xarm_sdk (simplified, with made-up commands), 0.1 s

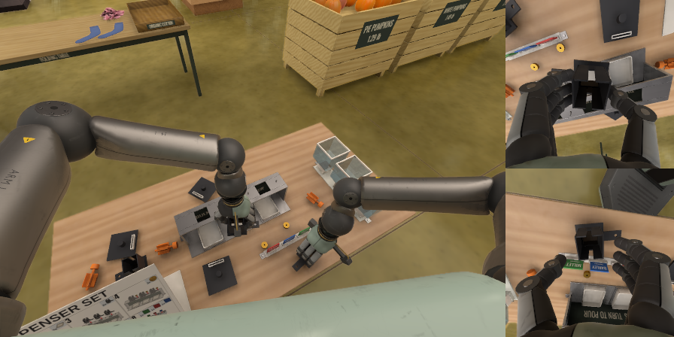R 313 -249 127, 0 0 -100, -53 85 0, 73, tips 0 -46 145, 23 45 146, 0 45 146, -23 45 146. L 407 9 213, 0 1 -100, 3 100 1, 47, tips 0 34 145, 23 -31 147, 0 -31 147, -23 -31 147. Base. Camera 127 -12 864, 59 -7 -80, -12 -99 0
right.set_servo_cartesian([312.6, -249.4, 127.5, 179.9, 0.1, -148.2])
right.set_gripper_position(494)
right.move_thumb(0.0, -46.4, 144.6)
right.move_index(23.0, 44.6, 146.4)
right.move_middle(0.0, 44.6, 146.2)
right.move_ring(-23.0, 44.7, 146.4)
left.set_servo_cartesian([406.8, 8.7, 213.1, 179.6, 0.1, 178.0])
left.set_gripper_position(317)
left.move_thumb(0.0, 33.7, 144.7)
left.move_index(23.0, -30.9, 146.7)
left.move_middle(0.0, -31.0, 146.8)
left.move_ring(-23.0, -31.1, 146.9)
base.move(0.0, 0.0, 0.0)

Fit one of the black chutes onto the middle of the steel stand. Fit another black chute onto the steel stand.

right.set_servo_cartesian([312.8, -249.0, 127.6, 180.0, 0.1, -148.0])
right.set_gripper_position(499)
right.move_thumb(0.0, -46.3, 144.6)
right.move_index(23.0, 45.0, 146.4)
right.move_middle(0.0, 44.4, 146.2)
right.move_ring(-23.0, 44.3, 146.3)
left.set_servo_cartesian([458.1, 12.8, 234.2, 179.6, 0.1, 189.5])
left.set_gripper_position(220)
left.move_thumb(0.0, 20.1, 142.0)
left.move_index(23.0, -23.2, 145.4)
left.move_middle(0.0, -23.2, 145.8)
left.move_ring(-23.0, -23.3, 145.8)
base.move(-0.1, 0.0, 0.0)
